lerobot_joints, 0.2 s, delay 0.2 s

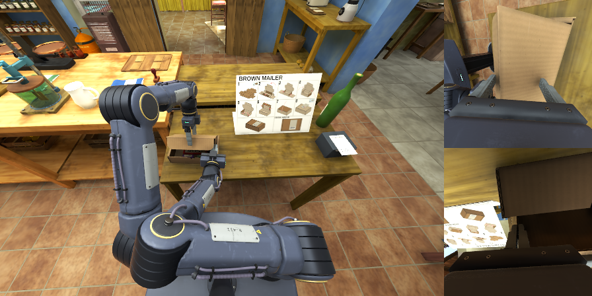R joints -91 88 -48 116 61 -33 19, 480 54 99, 97 -2 -25, 3 100 3, 2. L joints -16 48 -15 71 -7 84 -82, 506 167 141, -34 0 -94, 94 -2 -34, 95. Torso joints 585. Base. Head 2 54. Camera 45 4 705, 58 2 -81, 4 -100 0
{"right_j1.pos": -91.5, "right_j2.pos": 88.2, "right_j3.pos": -48.3, "right_j4.pos": 116.4, "right_j5.pos": 61.1, "right_j6.pos": -32.8, "right_j7.pos": 19.0, "right_grip.pos": 2, "left_j1.pos": -15.6, "left_j2.pos": 48.4, "left_j3.pos": -14.7, "left_j4.pos": 70.6, "left_j5.pos": -6.7, "left_j6.pos": 83.9, "left_j7.pos": -81.7, "left_grip.pos": 86, "t1.pos": 585.3, "forward.pos": 0.0, "left.pos": 0.0, "turn_left.pos": 0.0, "pan.pos": 2.0, "tilt.pos": 54.4}

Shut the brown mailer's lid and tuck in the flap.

{"right_j1.pos": -91.5, "right_j2.pos": 87.6, "right_j3.pos": -48.6, "right_j4.pos": 116.4, "right_j5.pos": 61.2, "right_j6.pos": -31.9, "right_j7.pos": 18.4, "right_grip.pos": 0, "left_j1.pos": -14.3, "left_j2.pos": 52.1, "left_j3.pos": -14.7, "left_j4.pos": 66.5, "left_j5.pos": -5.9, "left_j6.pos": 86.7, "left_j7.pos": -82.5, "left_grip.pos": 86, "t1.pos": 584.8, "forward.pos": 0.0, "left.pos": 0.0, "turn_left.pos": 0.0, "pan.pos": 2.1, "tilt.pos": 54.4}
